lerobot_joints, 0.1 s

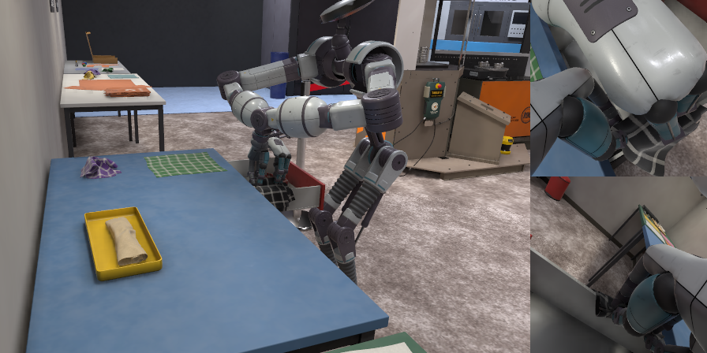R joints 101 22 -104 117 41 -33 23, 490 238 841, 16 23 -96, 0 97 23, 0, tips 18 49 152, 26 66 154, 6 67 155. L joints 101 61 -93 120 76 -64 -34, 576 239 841, 14 40 -91, 0 92 40, 0, tips 22 -49 152, 27 -69 154, 5 -66 153. Torso joints 452. Base. Camera 1183 1773 1433, -36 -87 -33, -93 37 4
{"right_j1.pos": 100.6, "right_j2.pos": 21.9, "right_j3.pos": -103.9, "right_j4.pos": 116.6, "right_j5.pos": 41.3, "right_j6.pos": -32.6, "right_j7.pos": 22.9, "right_grip.pos": 0, "right_thumb_x.pos": 17.8, "right_thumb_y.pos": 49.4, "right_thumb_z.pos": 151.6, "right_index_x.pos": 25.5, "right_index_y.pos": 66.3, "right_index_z.pos": 153.9, "right_middle_x.pos": 5.9, "right_middle_y.pos": 66.8, "right_middle_z.pos": 154.6, "left_j1.pos": 100.7, "left_j2.pos": 61.1, "left_j3.pos": -93.4, "left_j4.pos": 119.7, "left_j5.pos": 76.3, "left_j6.pos": -64.4, "left_j7.pos": -33.9, "left_grip.pos": 0, "left_thumb_x.pos": 22.2, "left_thumb_y.pos": -48.9, "left_thumb_z.pos": 151.6, "left_index_x.pos": 27.0, "left_index_y.pos": -68.5, "left_index_z.pos": 154.1, "left_middle_x.pos": 5.3, "left_middle_y.pos": -66.1, "left_middle_z.pos": 153.0, "t1.pos": 452.0, "forward.pos": 0.0, "left.pos": 0.0, "turn_left.pos": 0.0}

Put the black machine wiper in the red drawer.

{"right_j1.pos": 100.1, "right_j2.pos": 23.8, "right_j3.pos": -104.3, "right_j4.pos": 117.3, "right_j5.pos": 40.9, "right_j6.pos": -31.2, "right_j7.pos": 22.1, "right_grip.pos": 0, "right_thumb_x.pos": 24.8, "right_thumb_y.pos": 76.7, "right_thumb_z.pos": 140.0, "right_index_x.pos": 28.5, "right_index_y.pos": 46.8, "right_index_z.pos": 145.4, "right_middle_x.pos": 6.7, "right_middle_y.pos": 56.9, "right_middle_z.pos": 149.7, "left_j1.pos": 100.7, "left_j2.pos": 59.1, "left_j3.pos": -94.1, "left_j4.pos": 119.7, "left_j5.pos": 74.1, "left_j6.pos": -64.9, "left_j7.pos": -31.4, "left_grip.pos": 0, "left_thumb_x.pos": 25.3, "left_thumb_y.pos": -75.1, "left_thumb_z.pos": 140.3, "left_index_x.pos": 28.9, "left_index_y.pos": -49.1, "left_index_z.pos": 145.8, "left_middle_x.pos": 6.2, "left_middle_y.pos": -58.4, "left_middle_z.pos": 149.1, "t1.pos": 451.5, "forward.pos": -0.1, "left.pos": 0.0, "turn_left.pos": 0.0}
